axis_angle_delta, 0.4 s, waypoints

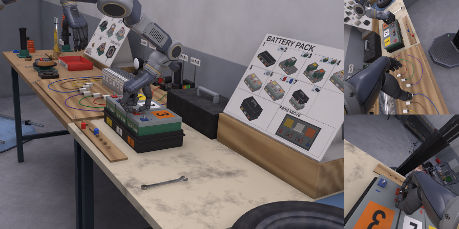R 475 -220 104, -1 0 -100, -99 10 1, 8, tips 18 31 107, 18 64 108, 6 43 74, -9 41 66, -21 39 59. L 420 270 251, -7 25 -97, -25 93 26, 85, tips 15 3 124, 21 -97 125, 4 -97 125, -12 -98 122, -27 -94 107. Base. Camera -91 -1344 534, 50 80 -32, 86 -51 6

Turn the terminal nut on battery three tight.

right position: 0.0 0.0 0.0; gripper: 0.1; thumb: -0.1 0.5 0.0; index: 0.1 -0.7 0.0; middle: 0.0 0.0 -0.1; ring: 0.0 0.0 0.0; little: 0.0 0.0 -0.1
left position: 0.0 0.0 0.0; gripper: 8.5; thumb: 0.0 0.0 -0.1; index: 0.0 0.0 0.0; middle: 0.0 0.0 0.0; ring: 0.0 0.0 0.0; little: -0.1 -0.3 -0.1
base: 0.0 0.0 0.0
